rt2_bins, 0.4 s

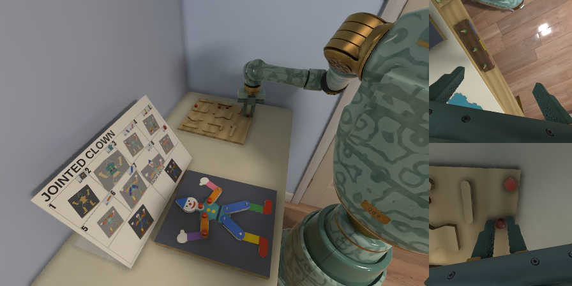R 35 -582 27, 0 0 -100, -81 59 0, 20. L 412 119 178, 0 0 -100, 0 100 0, 110. Base. Camera 596 7 603, -39 -61 -69, -85 53 1

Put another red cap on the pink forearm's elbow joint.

0 128 128 132 128 128 128 255 128 128 128 128 128 128 0 128 128 128
